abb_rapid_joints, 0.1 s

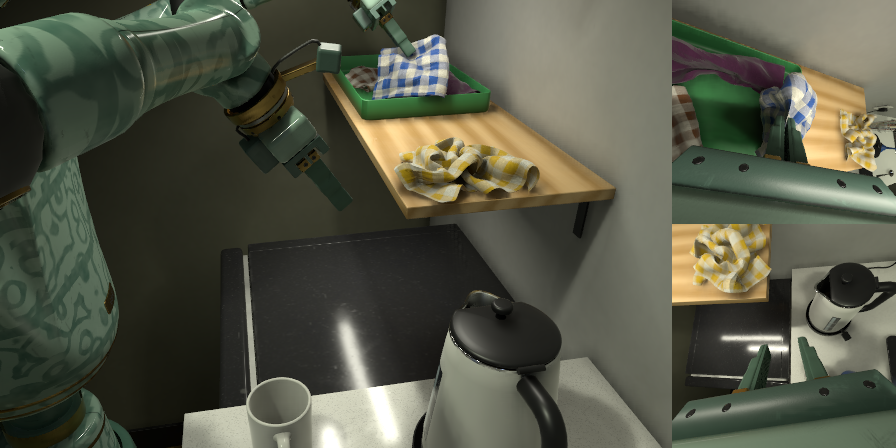R joints 140 50 -116 125 -114 79 42, 464 -189 398, 55 10 -83, 17 -98 0, 39. L joints 111 30 -91 39 136 -82 -153, 708 272 449, 54 -40 -74, -20 -92 35, 3. Torso joints 406. Base. Camera 348 -768 679, 18 86 -48, 98 -21 -1
T_ROB_R: MoveAbsJ [139.8,50.0,-115.6,124.5,-113.6,78.6,42.3], vmax, fine, tool0;
T_ROB_R: g_MoveTo 39.0;
T_ROB_L: MoveAbsJ [111.4,29.6,-90.9,38.5,136.1,-81.7,-153.2], vmax, fine, tool0;
T_ROB_L: g_MoveTo 2.7;
Set_torso [405.9];
Set_base [0.0,0.0,0.0];

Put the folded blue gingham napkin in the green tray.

T_ROB_R: MoveAbsJ [139.8,49.9,-115.6,124.5,-113.6,78.6,42.4], vmax, fine, tool0;
T_ROB_L: MoveAbsJ [109.1,31.2,-89.2,36.9,136.7,-82.2,-156.8], vmax, fine, tool0;
T_ROB_L: g_MoveTo 0.7;
Set_base [0.2,0.0,0.0];
